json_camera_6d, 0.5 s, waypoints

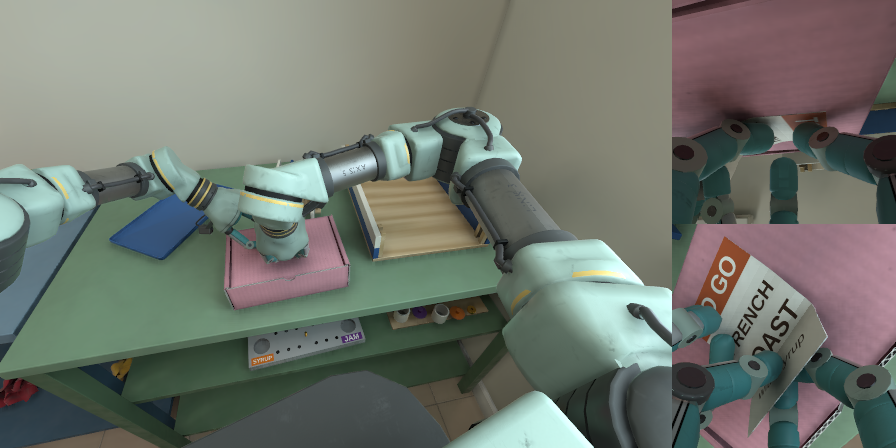R -103 56 584, -10 40 91, 22 90 -37, 0, tips 0 -9 145, 7 3 146, -4 2 146. L -137 22 635, 72 48 50, -35 -38 86, 15, tips 0 15 146, 13 -8 146, -14 -8 146. Base. Head -25 43. Camera 543, 0 -73 -68
{"right": {"position": [-0.103, 0.056, 0.584], "rotation": [0.971, -0.161, 0.178, 0.218, 0.902, -0.373], "gripper": 0.000, "thumb": [0.000, -0.009, 0.145], "index": [0.007, 0.003, 0.146], "middle": [-0.004, 0.002, 0.146]}, "left": {"position": [-0.137, 0.022, 0.635], "rotation": [-0.599, 0.794, 0.104, -0.350, -0.376, 0.858], "gripper": 0.015, "thumb": [0.000, 0.015, 0.146], "index": [0.013, -0.008, 0.146], "middle": [-0.014, -0.008, 0.146]}, "base": [0.000, 0.000, 0.000], "head": [-0.428, 0.744]}

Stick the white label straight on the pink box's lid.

{"right": {"position": [-0.102, 0.056, 0.584], "rotation": [0.971, -0.161, 0.177, 0.218, 0.902, -0.374], "gripper": 0.000, "thumb": [0.000, -0.008, 0.145], "index": [0.006, 0.003, 0.146], "middle": [-0.003, 0.002, 0.146]}, "left": {"position": [-0.137, 0.027, 0.638], "rotation": [-0.604, 0.791, 0.100, -0.348, -0.375, 0.859], "gripper": 0.025, "thumb": [0.000, 0.023, 0.149], "index": [0.021, -0.008, 0.148], "middle": [-0.015, -0.009, 0.147]}, "base": [0.000, 0.000, 0.000], "head": [-0.427, 0.744]}
